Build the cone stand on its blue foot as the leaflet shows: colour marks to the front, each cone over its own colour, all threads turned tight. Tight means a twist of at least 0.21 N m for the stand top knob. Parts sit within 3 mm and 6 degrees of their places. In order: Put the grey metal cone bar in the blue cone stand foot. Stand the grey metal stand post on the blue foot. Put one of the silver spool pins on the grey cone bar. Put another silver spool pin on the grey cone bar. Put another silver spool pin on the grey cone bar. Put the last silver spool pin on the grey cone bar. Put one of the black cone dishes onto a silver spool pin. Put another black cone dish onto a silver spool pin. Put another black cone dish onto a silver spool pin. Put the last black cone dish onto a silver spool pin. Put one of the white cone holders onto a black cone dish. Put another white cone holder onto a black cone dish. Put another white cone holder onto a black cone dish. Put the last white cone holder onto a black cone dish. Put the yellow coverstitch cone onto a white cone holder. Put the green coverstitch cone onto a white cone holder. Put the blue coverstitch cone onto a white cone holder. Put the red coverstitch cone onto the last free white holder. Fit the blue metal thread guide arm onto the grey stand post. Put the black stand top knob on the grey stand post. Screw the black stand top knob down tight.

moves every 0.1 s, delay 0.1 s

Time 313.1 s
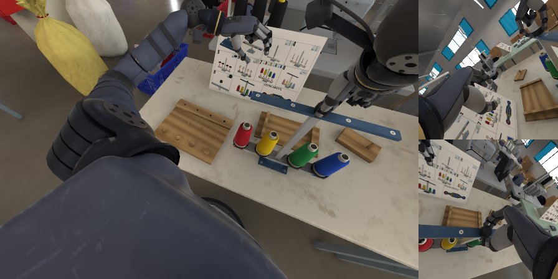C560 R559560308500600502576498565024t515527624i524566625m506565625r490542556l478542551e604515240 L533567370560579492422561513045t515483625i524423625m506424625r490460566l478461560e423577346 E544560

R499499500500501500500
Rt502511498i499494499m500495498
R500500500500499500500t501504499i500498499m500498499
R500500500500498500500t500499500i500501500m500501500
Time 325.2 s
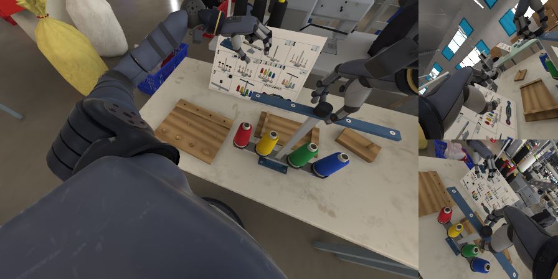C560 R559560307501600501479499598042t515518625i524575626m506575625r490540562l479539558e616531224 L533567370560579492422561513045t515483625i524423625m506424625r490460566l478461560e423577346 E544560

R501500501500451500500r500500502
R500500500500450500500r500500502
R500500500500448499500r500500502
R500500500500447499500
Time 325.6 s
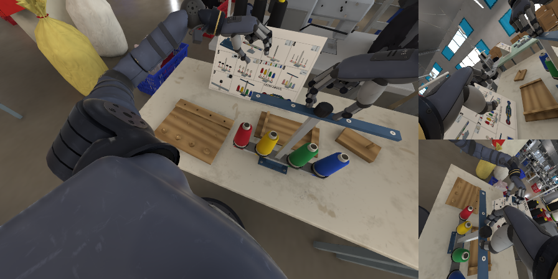C560 R559560307500600502424499565043t515518625i524575626m507576625r490540564l478539559e615539229 L533567370560579492422561513045t515483625i524423625m506424625r490460566l478461560e423577346 E544560

R499500500500452499500
R499500500500462499500
R500500500500475499500
R500500500500489499500
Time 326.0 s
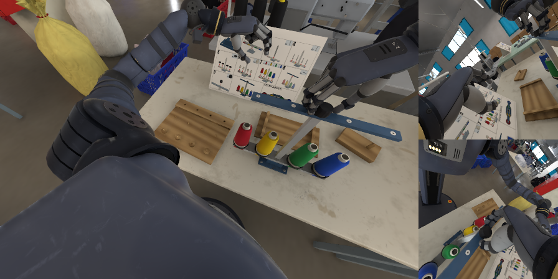C560 R559560307500600502400500500043t515518625i524575626m507576625r490540566l478539559e609543243 L533567370560579492422561513045t515483625i524423625m506424625r490460566l478461560e423577345 E544560

hold
R501500499
hold
R500500500t500506500i500493500m500495500
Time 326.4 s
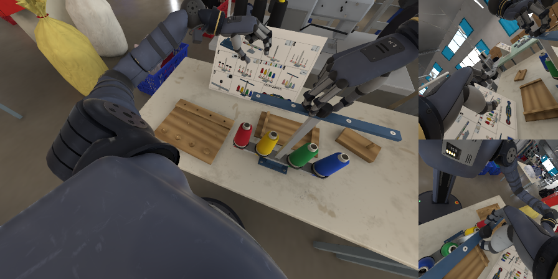C560 R559560308500600502400501491043t515518625i524575626m507576625r490540566l478539559e607543245 L533567370560579492422561513045t515483625i524423625m506424625r490460566l478461560e423577346 E544560

hold
R500500500500501500500t500506500i500493500m500495500
Rt500505500i500492500m500495500
R500500500500501500500t500505500i500493500m500495500
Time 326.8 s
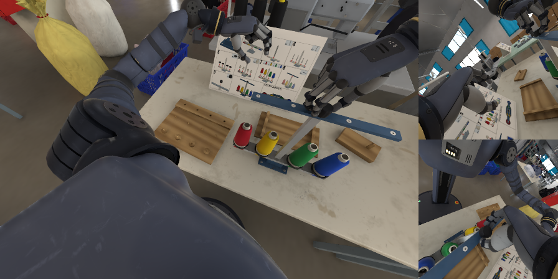C560 R559560308500600502400501491032t515523625i524569626m507571625r490540566l478539559e607543245 L533567370560579492422561513045t515483625i524423625m506424625r490460566l478461560e423577345 E544560

R500500500500502500500t500505500m500495500
Rt500500499i500498499m500495500
R500500499500501500500m500495500
R500500500500508501500t500506499i499494499m500499500
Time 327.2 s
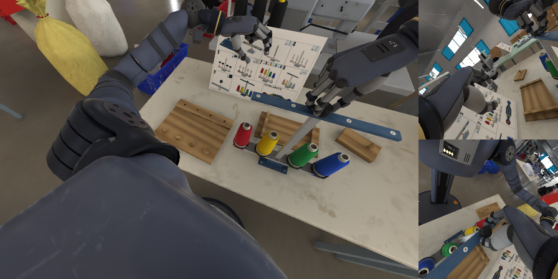C560 R559560308500600502400501493026t515524625i524565627m507566626r490540566l478539559e607543245 L533567370560579492422561513045t515483625i524423625m506424625r490460566l478461560e423577346 E544560

R501500500500519501500t501513498i499492499m499498499r500500499l501500499
R501500499500532500500t502516497i499492498m499497498r500500497l501500497e515496474
R500500499500545501500
R500500499500551501500t503514497i498491497m500495498r500500497
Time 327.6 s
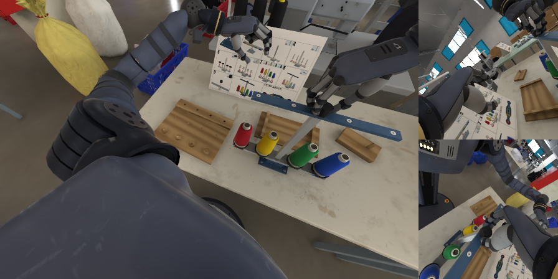C560 R559560308501600502402500521024t514525625i524564627m506565626r490540565l479539558e611542238 L533567370560579492422561513045t515483625i524423625m506424625r490460566l478461560e423577345 E544560

R500500500501552501500t503515496i498490497r500500497l501500498
R500500500501551501500t504517496i498489497m500493497l501501498
R500500499501550501500r500500497l500500498e502473483
R499500500500549501500r500500497l500500498
